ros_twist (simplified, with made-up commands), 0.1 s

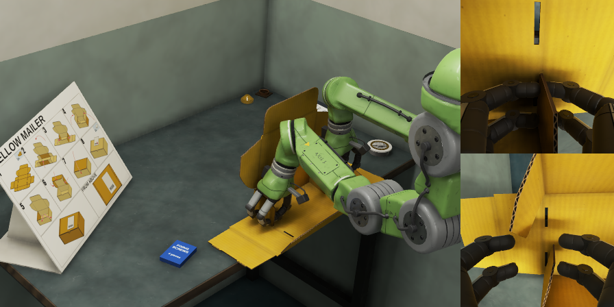R 529 -128 860, 0 -13 -99, -3 99 -13, 46, tips 18 -31 131, 18 31 130, -18 31 131, -18 -31 130. L 573 102 806, 19 14 -97, -3 99 13, 0, tips 19 11 129, 18 -4 127, -18 -5 123, -18 11 128. Base. Camera -433 1244 1876, 61 -61 -50, -70 -72 3

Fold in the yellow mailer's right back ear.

right_twist: {linear: {x: 0.002, y: 0.004, z: -0.025}, angular: {x: 0.00, y: 0.00, z: 0.00}}
right_gripper: {position: 0.026}
right_thumb: {thumb_x: 0.000, thumb_y: 0.044, thumb_z: 0.000}
right_index: {index_x: 0.000, index_y: -0.044, index_z: 0.000}
right_middle: {middle_x: 0.000, middle_y: -0.034, middle_z: 0.000}
right_ring: {ring_x: 0.000, ring_y: 0.044, ring_z: 0.000}
left_twist: {linear: {x: 0.000, y: 0.000, z: 0.000}, angular: {x: 0.00, y: 0.00, z: 0.00}}
left_gripper: {position: 0.000}
left_thumb: {thumb_x: 0.000, thumb_y: 0.000, thumb_z: 0.000}
left_index: {index_x: 0.000, index_y: 0.000, index_z: 0.000}
left_middle: {middle_x: 0.000, middle_y: 0.000, middle_z: 0.000}
left_ring: {ring_x: 0.000, ring_y: 0.000, ring_z: 0.000}
cmd_vel: {linear: {x: 0.000, y: 0.000}, angular: {z: 0.00}}
